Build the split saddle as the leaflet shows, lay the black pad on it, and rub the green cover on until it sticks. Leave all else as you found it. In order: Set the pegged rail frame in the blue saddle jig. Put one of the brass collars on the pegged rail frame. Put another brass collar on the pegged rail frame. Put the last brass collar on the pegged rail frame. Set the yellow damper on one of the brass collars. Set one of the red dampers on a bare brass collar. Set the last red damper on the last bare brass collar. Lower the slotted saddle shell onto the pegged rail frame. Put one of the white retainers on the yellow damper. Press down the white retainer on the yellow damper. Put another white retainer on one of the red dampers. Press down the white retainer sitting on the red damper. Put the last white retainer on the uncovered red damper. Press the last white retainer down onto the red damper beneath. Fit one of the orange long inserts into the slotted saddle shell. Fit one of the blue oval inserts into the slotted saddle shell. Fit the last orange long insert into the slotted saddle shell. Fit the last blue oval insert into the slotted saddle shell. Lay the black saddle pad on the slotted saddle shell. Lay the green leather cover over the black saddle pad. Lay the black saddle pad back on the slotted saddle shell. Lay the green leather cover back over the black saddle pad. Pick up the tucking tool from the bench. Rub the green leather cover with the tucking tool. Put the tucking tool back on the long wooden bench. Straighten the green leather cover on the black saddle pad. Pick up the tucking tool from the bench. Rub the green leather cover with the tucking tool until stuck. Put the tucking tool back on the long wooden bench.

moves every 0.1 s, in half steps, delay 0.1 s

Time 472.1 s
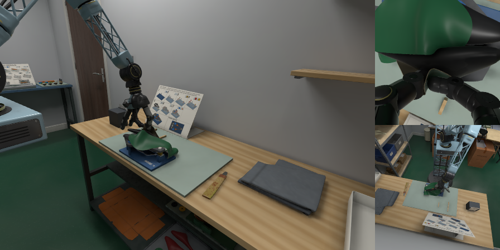C521 R449595483525596487415529544000t500479679i530624657m500497663r470625657e373433461

R497512501497500493500
hold
R500504500
hold
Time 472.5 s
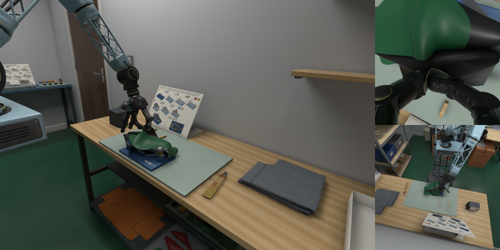C521 R448597483528595485416532543000t500479679i530624657m500496663r470625657e370436464

hold
hold
R500504500
R500506500e498506503
Re498506503
